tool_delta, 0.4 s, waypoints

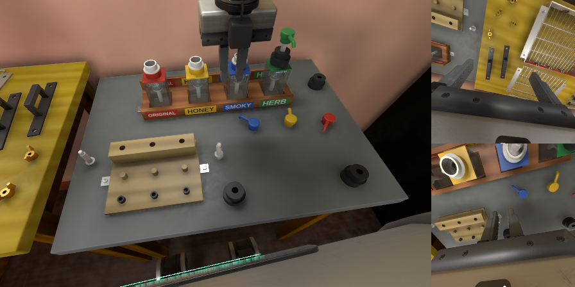R 31 245 329, 0 100 0, 99 0 14, 19. L -439 103 220, 0 100 0, -98 0 -20, 110. Base. Head -11 56. Camera 1210, 0 83 56, 100 0 0

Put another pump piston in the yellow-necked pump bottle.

R413463592500500500500 B500500500
